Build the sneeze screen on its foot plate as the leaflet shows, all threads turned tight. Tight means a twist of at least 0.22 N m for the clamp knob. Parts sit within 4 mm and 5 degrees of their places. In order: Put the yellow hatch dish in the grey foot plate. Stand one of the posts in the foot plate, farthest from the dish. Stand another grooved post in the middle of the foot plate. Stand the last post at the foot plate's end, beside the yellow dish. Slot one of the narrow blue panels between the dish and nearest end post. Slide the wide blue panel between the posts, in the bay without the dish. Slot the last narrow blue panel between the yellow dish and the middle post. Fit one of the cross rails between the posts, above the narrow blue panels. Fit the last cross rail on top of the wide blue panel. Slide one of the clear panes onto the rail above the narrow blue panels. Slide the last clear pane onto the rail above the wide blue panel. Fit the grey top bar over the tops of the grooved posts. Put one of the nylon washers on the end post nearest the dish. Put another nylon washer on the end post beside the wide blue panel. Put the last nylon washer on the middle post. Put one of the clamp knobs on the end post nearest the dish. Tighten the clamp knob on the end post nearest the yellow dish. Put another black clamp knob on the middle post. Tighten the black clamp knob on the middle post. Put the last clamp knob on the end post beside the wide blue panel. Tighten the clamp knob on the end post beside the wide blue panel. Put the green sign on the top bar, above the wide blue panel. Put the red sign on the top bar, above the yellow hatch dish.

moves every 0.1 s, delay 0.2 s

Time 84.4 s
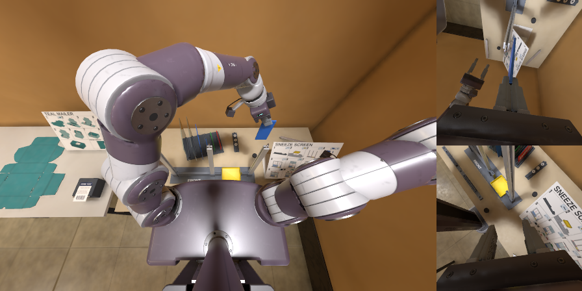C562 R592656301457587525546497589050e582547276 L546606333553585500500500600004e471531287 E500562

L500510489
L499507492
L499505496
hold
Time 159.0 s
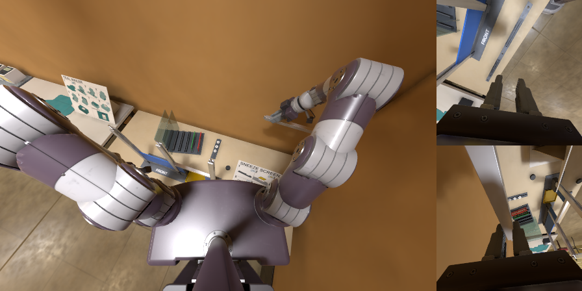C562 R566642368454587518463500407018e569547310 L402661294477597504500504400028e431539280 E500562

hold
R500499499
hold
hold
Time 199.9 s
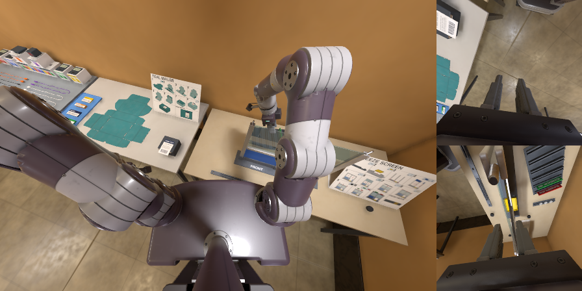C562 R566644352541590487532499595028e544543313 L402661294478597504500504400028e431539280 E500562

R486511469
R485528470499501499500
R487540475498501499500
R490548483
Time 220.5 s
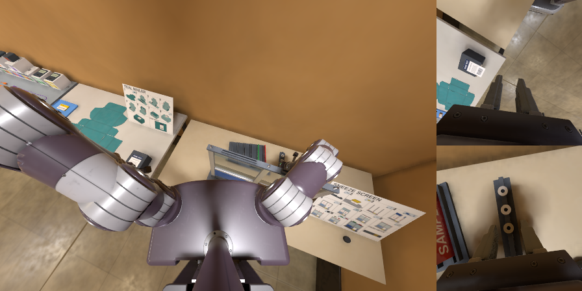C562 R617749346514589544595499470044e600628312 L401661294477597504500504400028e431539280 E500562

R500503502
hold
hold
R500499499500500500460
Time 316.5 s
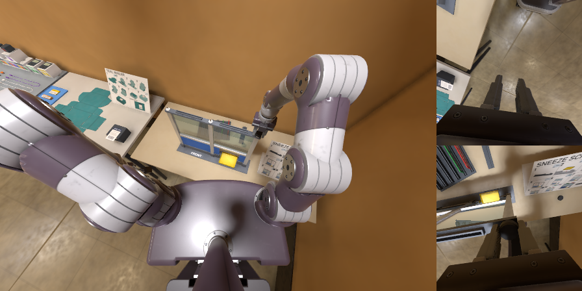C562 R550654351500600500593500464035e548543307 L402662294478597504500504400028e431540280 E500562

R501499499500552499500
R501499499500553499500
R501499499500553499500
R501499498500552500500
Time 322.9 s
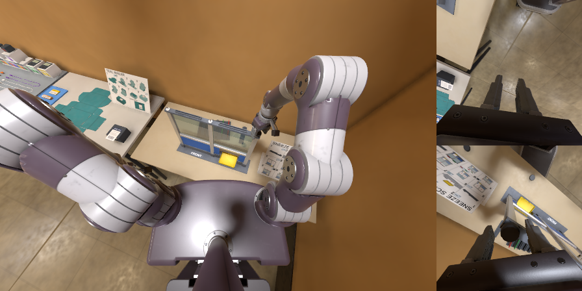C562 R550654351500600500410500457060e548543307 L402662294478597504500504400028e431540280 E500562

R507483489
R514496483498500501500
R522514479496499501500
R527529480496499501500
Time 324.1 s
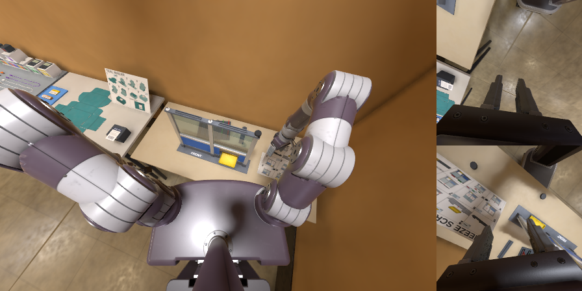C562 R578681337494599491410491457066e568558316 L402662294478597504500504400028e431540280 E500562

R531543487501500501500
R531543485502500501500
R531543484503500501500
R531543483503500501500
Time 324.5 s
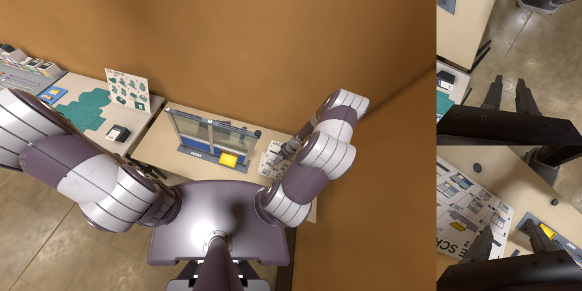C562 R592700332490599492411488457066e583574320 L402662294478597504500504400028e431540280 E500562

R530542482502500501500
R529542480502500500500
R529541479503500499500
R529540476
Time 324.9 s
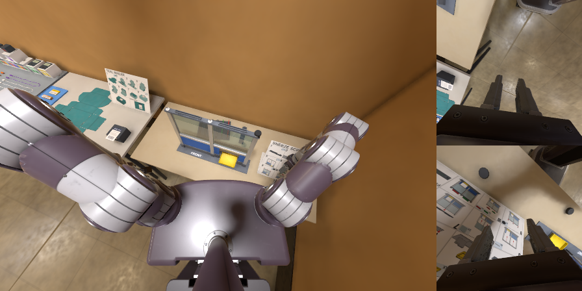C562 R605719325487599495411486456066e597593316 L402662294478597504500504400028e431540280 E500562

R529539475502501498500
R528538473502501496500
R526537470501500494500
R520532472501500492500
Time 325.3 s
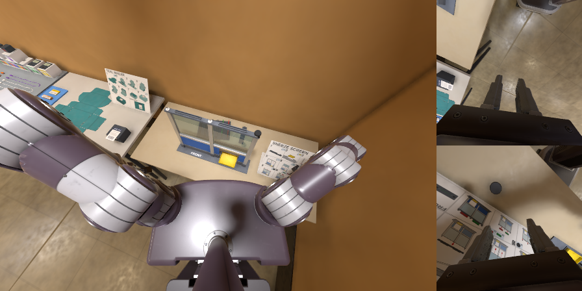C562 R616734316487599498411487457066e607611306 L402662294478597504500504400028e430540280 E500562

R513525475501500491500
R506516483501500493500
R502506492
R500500498500500498500
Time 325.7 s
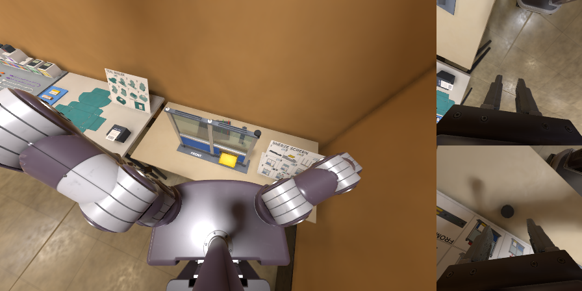C562 R625749303497600500410497457066e610624296 L401662294477597504500504400028e430540280 E500562

R500499500
hold
hold
hold
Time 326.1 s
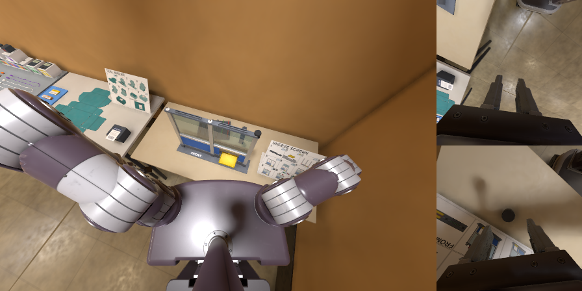C562 R626750302500600500410500457066e611625295 L402662294477597504500504400028e431540280 E500562

hold
R499499500
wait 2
R499500500
hold
R499500500
R499507499
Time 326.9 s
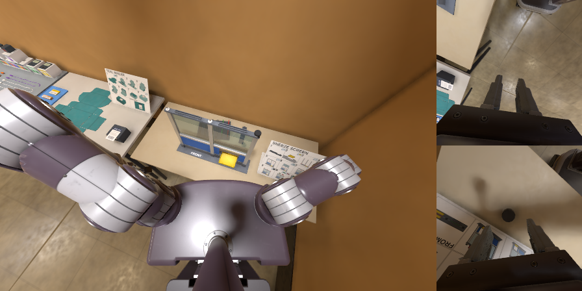C562 R626750302500600500410500457066e611625295 L402662294477597504500504400028e431540280 E500562

R500515498
R500523498500501500500
R499527498
R499526498
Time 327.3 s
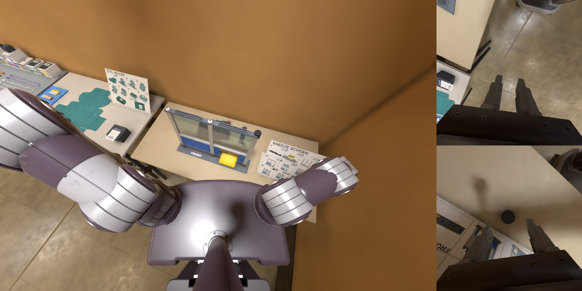C562 R626754302500600500410499457066e610629295 L402662294477597504500504400028e431540280 E500562

R500522499501500499500
R499515500
R499509500
R500504500
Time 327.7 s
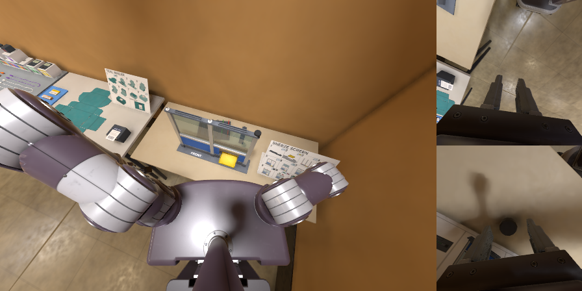C562 R626765301499600500409499457066e607642292 L402662294477597504500504400028e430540280 E500562

hold
hold
R500499500500500500460
R499499500500500500460
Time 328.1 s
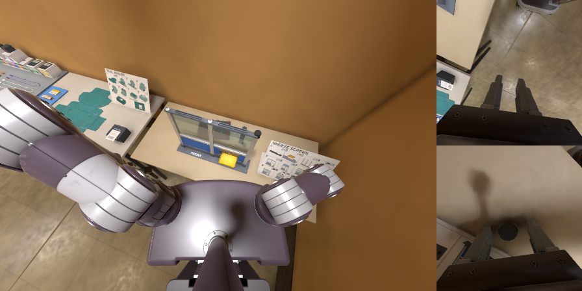C562 R626768301500600500410500457066e605645292 L402662294477597504500504400028e431540280 E500562

R499500500500500500460
R500500500500500500465
hold
hold
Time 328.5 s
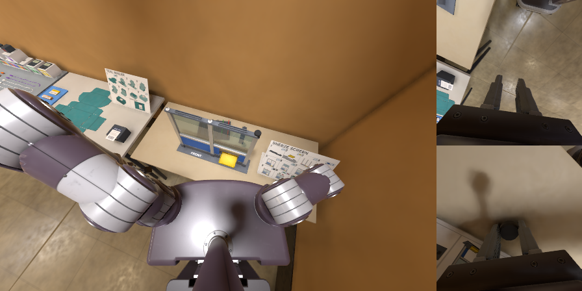C562 R626768301500600500410500457035e605645292 L402662294477597504500504400028e431540280 E500562

R500490500
R499480500
R499469503499498501500
R498462508498497503500
R496456514498495506500
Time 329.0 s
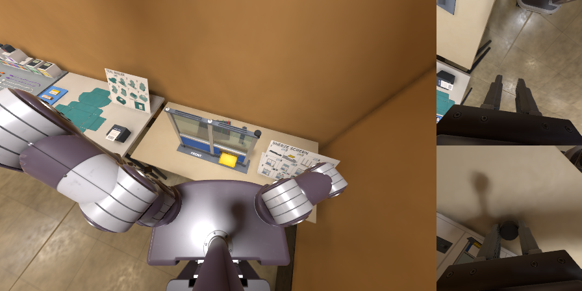C562 R626765302500600501410500457035e607640293 L402662294477597504500504400028e430540280 E500562

R494452518498492506500
R492450519498491505500
R489450518498491504500
R486449517499490503500
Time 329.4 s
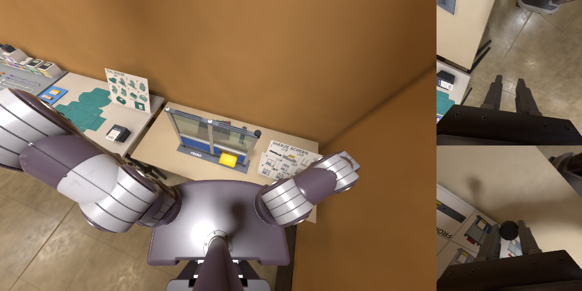C562 R625746307495600498413494450035e610622299 L402662294477597504500504400028e430540280 E500562

R484450516499490502500
R483449516500491502500
R482450515500491501500
R481449514500491500500
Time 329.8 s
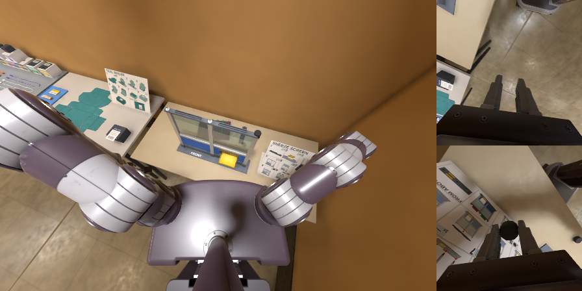C562 R620727314492600495420491440035e606600306 L402662294477597504500504400028e430540280 E500562

R481449513501491500500
R482450513501491500500
R482451513501491500500
R481450513501490500500
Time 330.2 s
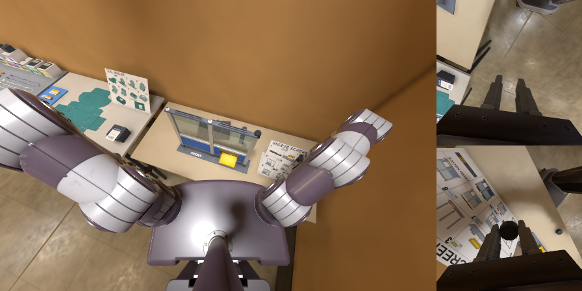C562 R612702321494600495430492429035e598579309 L402662294477597504500504400028e431540280 E500562

R481449513501490500500
R481449513501491500500
R480450512501491500500
R480451512501491500500
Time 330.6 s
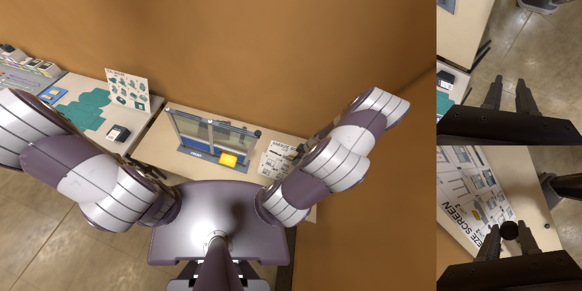C562 R604680327496600496441494419035e586561307 L402662294477597504500504400028e431540280 E500562

R480450511501491500500
R480450511502491499500
R480452510502491499500
R483459508501493500500
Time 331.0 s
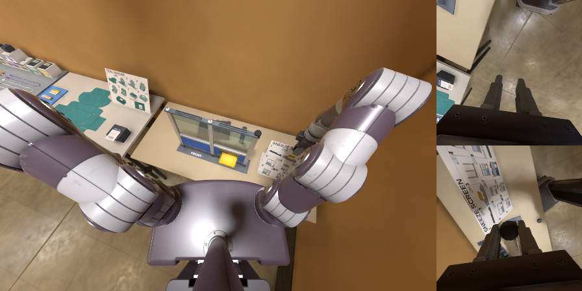C562 R596659332498600497452497412035e572546301 L402662294477597504500504400028e431540280 E500562

R487469506501495500500
R493483504501497500500
hold
hold
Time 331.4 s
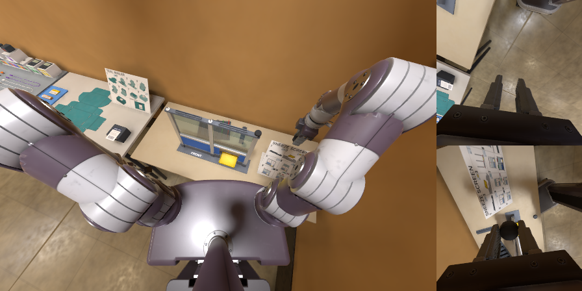C562 R589641336500600500462500408035e563537293 L402662294477597504500504400028e431540280 E500562

R501499500
hold
B502504500
B504512500
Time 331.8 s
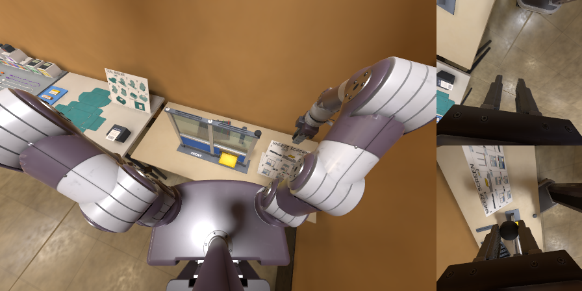C562 R588640336500600500463500407035e562536292 L402662294477597504500504400028e431540280 E500562

B507521500
B511529500
B514537500
B516544499
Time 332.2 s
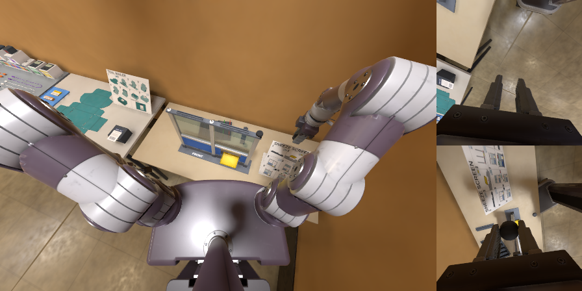C562 R587640337499600500463500407035e559536293 L401661295477597504500505400028e428540281 E500562

B518550499
B520555499
B521558500
B523562500
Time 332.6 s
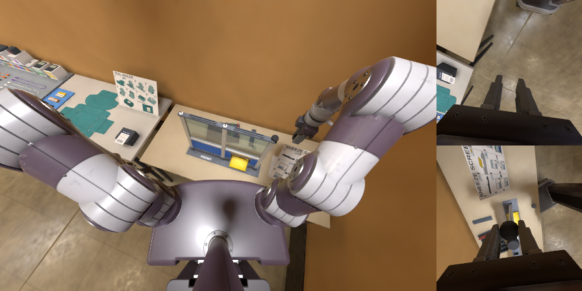C562 R588640337500600500463500407035e561536292 L401662294477597504500504400028e430540280 E500562

B524564499
B524565499
B523564499
B523562499
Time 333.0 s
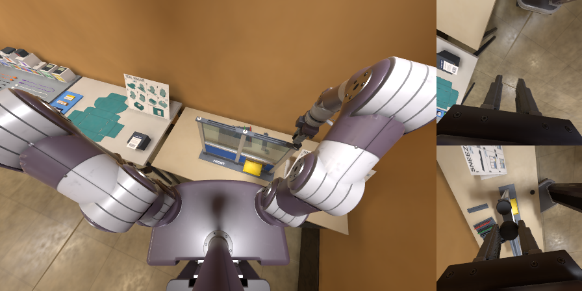C562 R588640337500600500463500407035e561536292 L401662295477597504500505400028e430540280 E500562

B522559499
B520555500
B518550500
B516544500
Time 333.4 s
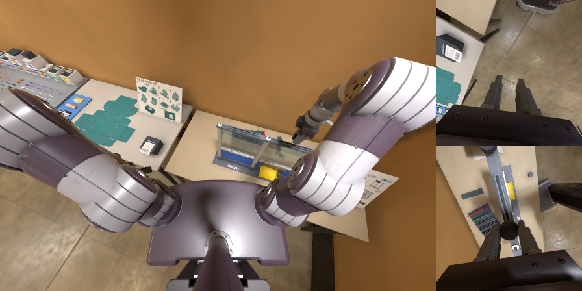C562 R588640336500600500463500407035e563536292 L402662294478597504500504400028e432540280 E500562

B514538499
B511531499
B508523500
B505514500
